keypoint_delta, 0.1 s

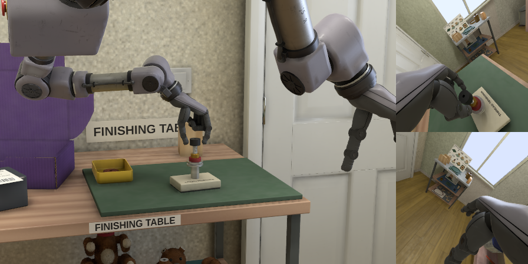R 299 254 997, 0 100 0, 96 0 28, 96, tips 15 -12 123, 26 105 124, 5 106 125, -16 106 122, -40 102 103. L -7 373 1718, 2 100 0, -96 2 -26, 22, tips 15 -21 125, 23 -72 126, 5 -43 74, -11 -40 65, -27 -38 59. Base. Camera 524, 0 20 98, 100 0 0

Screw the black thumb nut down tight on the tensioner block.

R500499500 L500501498511499489486499517t500500500i500500500m500500500r500500500l500500500 B500500500
